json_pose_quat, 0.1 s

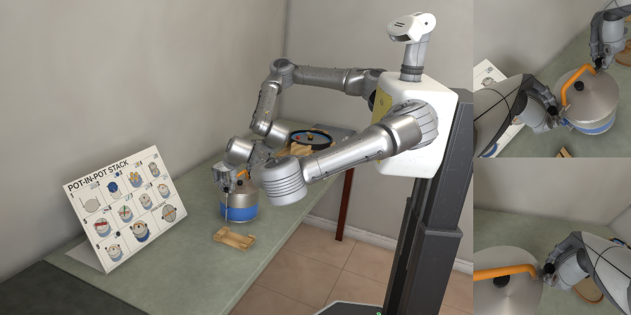R 537 -172 147, 13 6 -99, 44 -90 0, 17, tips 16 32 134, 26 67 136, 6 64 135, -11 44 66. L 615 -10 146, -10 -8 -99, -71 70 1, 17, tips 16 -34 134, 26 -66 134, 7 -69 135, -11 -44 65. Base. Camera 439 1290 822, 10 -92 -39, -99 -13 4
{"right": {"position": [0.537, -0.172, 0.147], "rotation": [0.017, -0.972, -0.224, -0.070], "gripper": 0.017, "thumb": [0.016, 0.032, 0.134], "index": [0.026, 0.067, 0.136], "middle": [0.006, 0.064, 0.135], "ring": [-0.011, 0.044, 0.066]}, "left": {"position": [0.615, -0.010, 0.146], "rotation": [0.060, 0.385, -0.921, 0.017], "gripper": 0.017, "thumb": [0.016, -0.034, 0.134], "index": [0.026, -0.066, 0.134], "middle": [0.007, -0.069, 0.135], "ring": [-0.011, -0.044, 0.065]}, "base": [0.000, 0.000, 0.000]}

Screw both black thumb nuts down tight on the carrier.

{"right": {"position": [0.539, -0.170, 0.147], "rotation": [0.005, -0.995, -0.065, -0.071], "gripper": 0.002, "thumb": [0.016, 0.038, 0.133], "index": [0.025, 0.063, 0.135], "middle": [0.006, 0.062, 0.135], "ring": [-0.011, 0.045, 0.066]}, "left": {"position": [0.618, -0.010, 0.148], "rotation": [0.066, 0.261, -0.963, 0.017], "gripper": 0.003, "thumb": [0.016, -0.039, 0.133], "index": [0.025, -0.065, 0.134], "middle": [0.007, -0.066, 0.134], "ring": [-0.011, -0.045, 0.065]}}
